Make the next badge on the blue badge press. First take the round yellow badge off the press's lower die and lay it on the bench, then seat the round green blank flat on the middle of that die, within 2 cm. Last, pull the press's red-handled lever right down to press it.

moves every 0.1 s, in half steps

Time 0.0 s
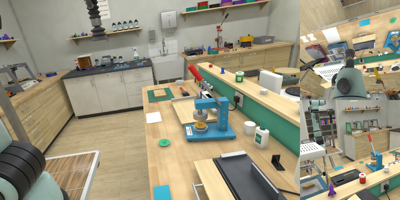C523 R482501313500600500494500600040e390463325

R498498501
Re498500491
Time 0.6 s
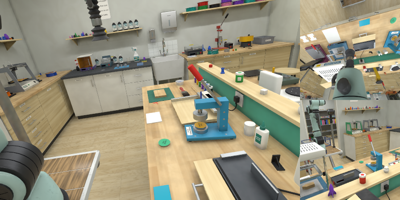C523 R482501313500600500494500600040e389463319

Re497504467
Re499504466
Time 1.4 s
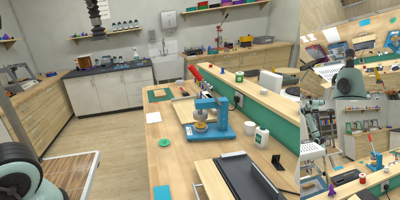C523 R482501313500600500494500600040e390466302

Re508512451
R496498501e510514447
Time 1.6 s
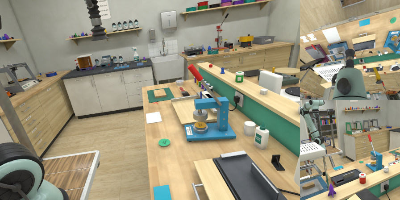C523 R482501313500600500494500600040e391467296

Re513516445
Re516518445
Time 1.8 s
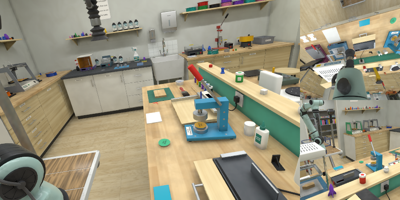C523 R482501313500600500494500600040e392469290

R499502506e518516451
R503514518503504498500e512508473
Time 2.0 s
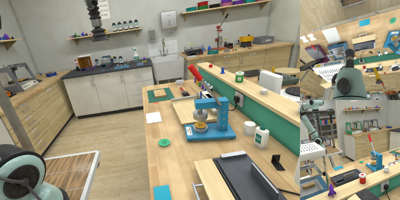C523 R482501314500600501495499600040e394470284

R509528534506510495500e504500499
R513544553509514493500e503494513
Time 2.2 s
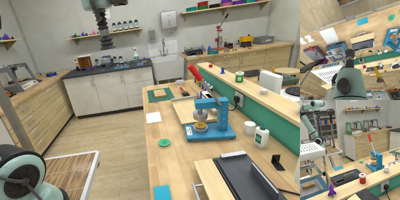C523 R484506318502600503499497600040e395470284

R519558567513518490500e506490521
R520566575515520491500e508488527
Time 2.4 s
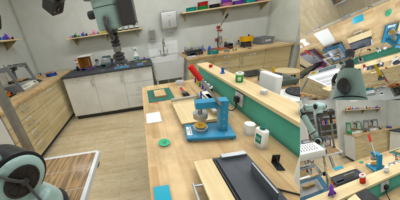C523 R486513326506599508506492599040e395469286

R522568577515522491500e510488530
R522570577515522491500e514486535
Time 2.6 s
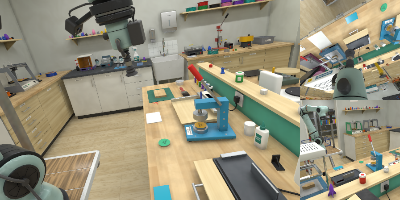C523 R489521334510599513514486598040e397468290

R522570577515522491500e518486539
R523568578514522489500e521484544
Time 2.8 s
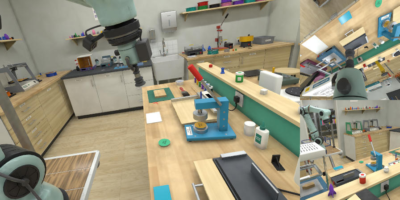C523 R492529343515597517522480595040e399466294

R523568578516522488500
R522568577517522489500
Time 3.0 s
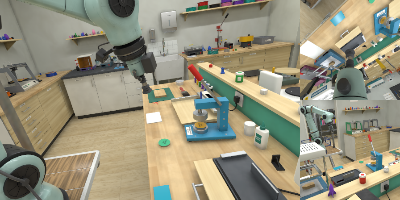C523 R494537352521595521529473592040e401464300

R522570577515522491500
R523570578514522489500
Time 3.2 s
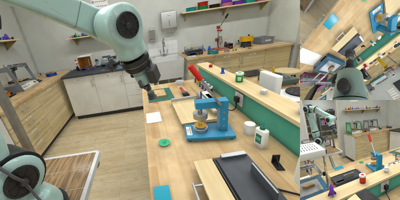C523 R497545360526593525536467587040e405463308

R524568577516522488500
R522568577517522489500
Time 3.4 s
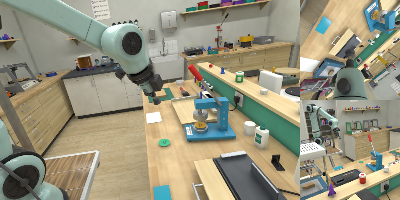C523 R500552369532591528542461582040e409462317

R522570577515520491500
R523570578515520491500
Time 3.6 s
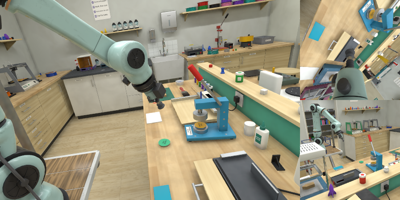C523 R502560377537588530547455576040e414461327

R523570578515522491500
R523570578514522489500
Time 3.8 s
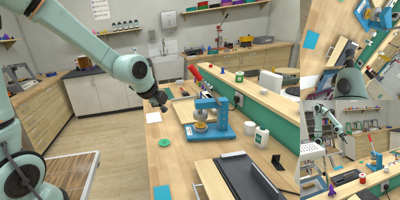C523 R505569386542585531552449569040e419463339

R523568578516522488500
R523568578516522488500
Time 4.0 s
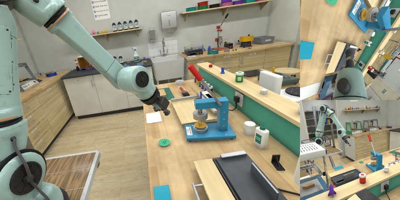C523 R508576395549581532555443561040e423466353

R523568576514522489500
R523568576515522491500e523562621
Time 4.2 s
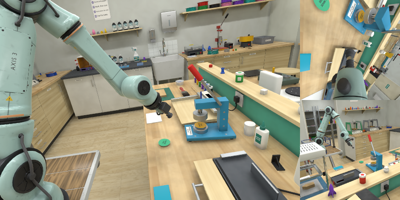C523 R510584404554578532557438553040e425472369

R523570576515522491500
R522570574515520491500
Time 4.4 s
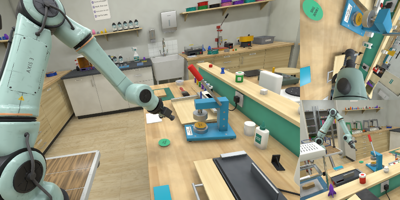C523 R513592412560574532559433544040e427480382

R523568576514520489500
R528566572514520489500
